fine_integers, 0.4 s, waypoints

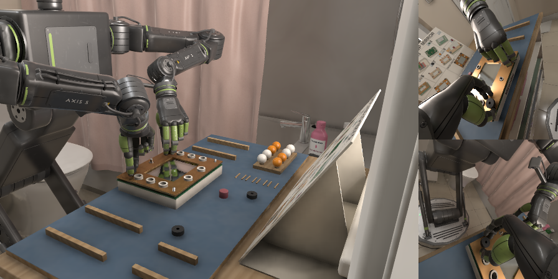R 354 -77 66, -1 0 -100, -59 81 0, 29, tips 15 25 124, 24 69 125, 7 68 126, -10 40 66, -22 39 60. L 351 72 67, 0 0 -100, -78 62 0, 28, tips 15 -25 124, 24 -68 125, 6 -69 125, -10 -40 66, -21 -39 60. Base. Camera 894 -661 423, -46 82 -34, 87 50 3
35423,-7692,6569,9741,-29770,-3,2863,1493,2492,12415,2374,6871,12504,685,6838,12562,-961,4023,6603,-2172,3881,5962,35098,7185,6673,-13646,28296,-32,2846,1495,-2504,12402,2414,-6834,12523,642,-6865,12527,-961,-3987,6613,-2105,-3884,5970,0,0,0

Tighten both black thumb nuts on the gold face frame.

35432,-7688,6372,10092,-29643,-3,2888,1523,2537,12418,2374,6877,12502,648,6843,12571,-963,4028,6614,-2157,3874,5959,35059,7200,6478,-14227,27927,20,2830,1485,-2484,12403,2423,-6845,12535,639,-6840,12523,-964,-3995,6621,-2083,-3875,5967,10,-2,-2
